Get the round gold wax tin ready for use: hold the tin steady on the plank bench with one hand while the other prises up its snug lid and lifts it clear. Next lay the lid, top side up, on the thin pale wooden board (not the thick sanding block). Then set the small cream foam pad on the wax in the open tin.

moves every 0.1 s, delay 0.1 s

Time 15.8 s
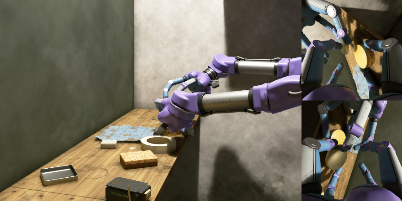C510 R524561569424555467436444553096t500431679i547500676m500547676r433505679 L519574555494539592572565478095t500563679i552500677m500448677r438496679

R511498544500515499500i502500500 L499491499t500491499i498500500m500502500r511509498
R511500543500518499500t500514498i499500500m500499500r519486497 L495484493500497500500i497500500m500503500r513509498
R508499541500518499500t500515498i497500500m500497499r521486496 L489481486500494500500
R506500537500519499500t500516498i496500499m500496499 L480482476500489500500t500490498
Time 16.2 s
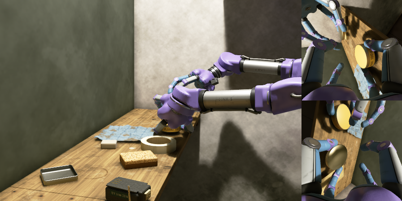C510 R529561588419557484448445566098t500431679i548500676m500549676r433505679 L518569553491539592573565479094t500563679i551500677m500449677r437497679

R503500533500519499500 L472485468501485500500t500491498
R502500531501519499500t500515498i499500500m500499500 L469489462501483500500i501500500m500499500r512508498
R502500532501519498500t500514498i502500501m500501501r519486497 L467491460500482500500t500492498i502500500r511508498
R501500531500520498500i503500501m500503501r518486497 L466494460500481500500m500498500
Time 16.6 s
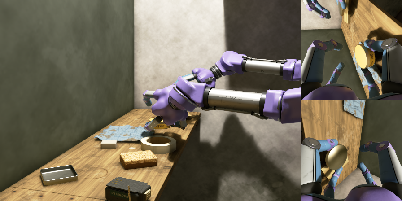C510 R530561603419558505466446577095t500431679i546500675m500546676r433505679 L505564539472539588576565496093t500563679i550500677m500450677r437497679

R500499530500520498500t500513498i503500501m500503501r517487497 L465496459500480501500t500492499
R498501526500520498500i503500500m500503500 L465499459500480501500t500491499i499500500m500501500r513508498
R496500522501519499500 L465499459500480501500i498500500
R493500517501518499500i500500499m500500499r518487497 L464500459500480500500m500502500
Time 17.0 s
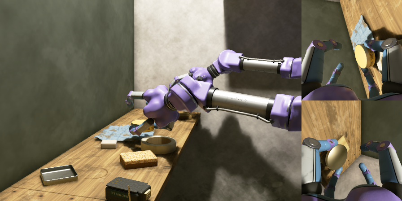C510 R531561617426560529490447584099t500431679i549500676m500549676r433505679 L487562519446539575573565519094t500563679i551500677m500449677r437497679

R492500514501517498500t500515498i498500499m500498499r520486496 L464499459500480500500
R493499510500513498500t500516498i496500499m500496499r522486496 L464500459500480501500
R495499505500509499500i496500500m500496500r522485496 L465502460500480501500
Rm500497500 L466504461500480500500i502500500m500499500r512508498
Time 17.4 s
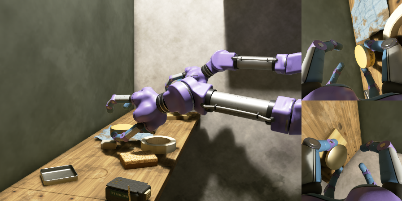C510 R529561622433562542504447585096t500431679i547500675m500547675r433505679 L473562504429538559566565537093t500563679i550500677m500450677r437497679

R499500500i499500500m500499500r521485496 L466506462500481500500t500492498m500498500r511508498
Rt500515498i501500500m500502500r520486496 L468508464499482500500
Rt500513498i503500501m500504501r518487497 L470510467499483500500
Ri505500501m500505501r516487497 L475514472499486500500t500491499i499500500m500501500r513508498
